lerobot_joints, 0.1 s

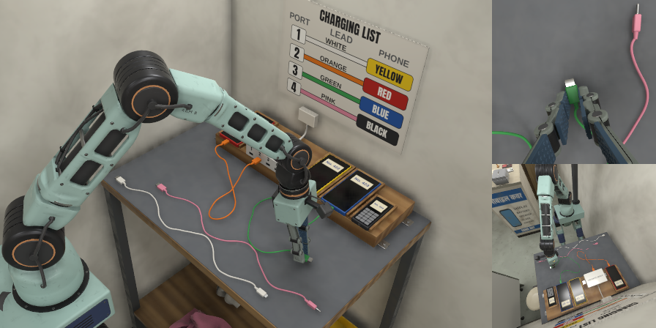R joints 30 35 5 99 -16 41 60, 499 -277 885, 5 -17 -98, -97 -25 -1, 15. Torso joints 327. Base. Camera -196 -740 1843, 56 52 -65, 69 -72 2
{"j1.pos": 30.4, "j2.pos": 34.9, "j3.pos": 4.7, "j4.pos": 98.8, "j5.pos": -15.5, "j6.pos": 40.5, "j7.pos": 60.1, "grip.pos": 11, "t1.pos": 326.6, "forward.pos": 0.0, "left.pos": 0.0, "turn_left.pos": 0.0}

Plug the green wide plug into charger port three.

{"j1.pos": 31.7, "j2.pos": 31.6, "j3.pos": 7.2, "j4.pos": 99.3, "j5.pos": -15.4, "j6.pos": 42.7, "j7.pos": 53.9, "grip.pos": 0, "t1.pos": 326.8, "forward.pos": -0.1, "left.pos": 0.0, "turn_left.pos": 0.0}
